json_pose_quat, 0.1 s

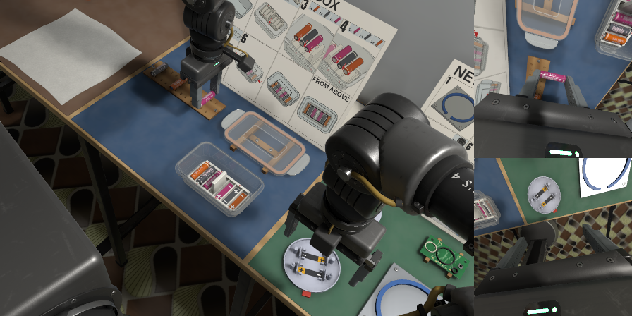R 429 -234 181, 0 0 -100, 15 -99 0, 110. L 553 195 90, 1 1 -100, -99 -16 -1, 49. Camera 90 -334 825, 44 39 -81, 74 -66 9
{"right": {"position": [0.429, -0.234, 0.181], "rotation": [0.002, 0.997, 0.074, -0.001], "gripper": 0.110}, "left": {"position": [0.553, 0.195, 0.090], "rotation": [0.004, -0.761, 0.649, 0.000], "gripper": 0.049}}

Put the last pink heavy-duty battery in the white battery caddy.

{"left": {"position": [0.524, 0.138, 0.090], "rotation": [0.002, -0.761, 0.649, 0.001], "gripper": 0.039}}
